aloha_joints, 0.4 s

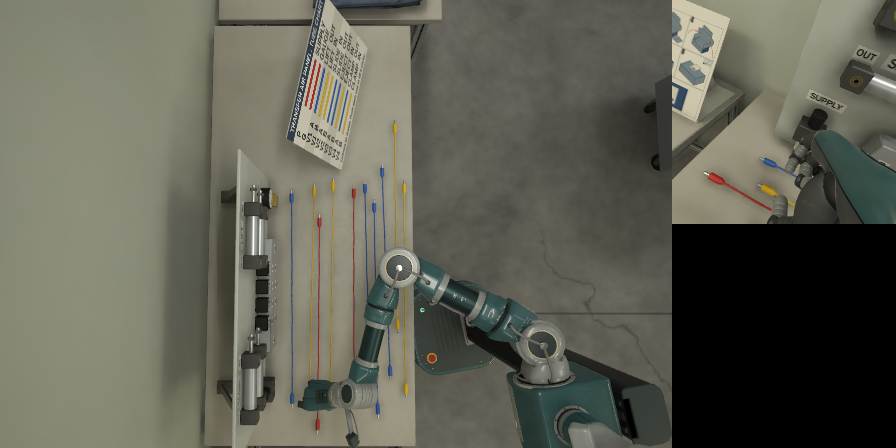R joints 80 42 -90 107 -134 61 -90, 593 -36 127, 5 33 -94, 99 -14 0, 15, tips 17 26 106, 17 68 107, 6 43 74, -10 40 66, -21 39 60. Torso joints 727. Camera 467 -437 1320, -1 -7 -100, -98 18 0
[1.403, 0.733, -1.571, 1.865, -2.337, 1.069, -1.567, 0.16, 0.017, 0.026, 0.106, 0.017, 0.068, 0.107, 0.006, 0.043, 0.074, -0.010, 0.040, 0.066, -0.021, 0.039, 0.060, 0.727]

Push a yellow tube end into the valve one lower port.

[1.245, 0.678, -1.586, 1.723, -2.508, 0.924, -1.462, 0.15, 0.017, 0.026, 0.106, 0.017, 0.068, 0.107, 0.006, 0.043, 0.075, -0.010, 0.040, 0.066, -0.021, 0.039, 0.059, 0.727]
